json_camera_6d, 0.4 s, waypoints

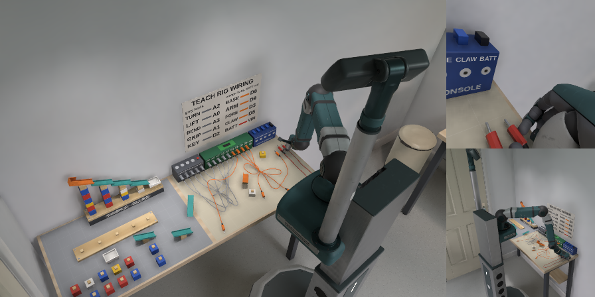R 322 2 2037, -34 54 77, 41 -65 64, 6, tips 18 31 107, 18 60 108, 6 44 74. Base. Camera 1449, 1 -70 -71
{"arm": {"position": [0.322, 0.002, 2.037], "rotation": [-0.845, -0.535, -0.003, 0.409, -0.649, 0.642], "gripper": 0.006, "thumb": [0.018, 0.031, 0.107], "index": [0.018, 0.060, 0.108], "middle": [0.006, 0.044, 0.074]}, "base": [0.000, 0.000, 0.000]}

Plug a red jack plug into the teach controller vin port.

{"arm": {"position": [0.324, 0.004, 2.038], "rotation": [-0.846, -0.534, -0.004, 0.407, -0.650, 0.642], "gripper": 0.000, "thumb": [0.018, 0.038, 0.103], "index": [0.019, 0.051, 0.104], "middle": [0.006, 0.044, 0.072]}, "base": [0.000, 0.000, 0.000]}
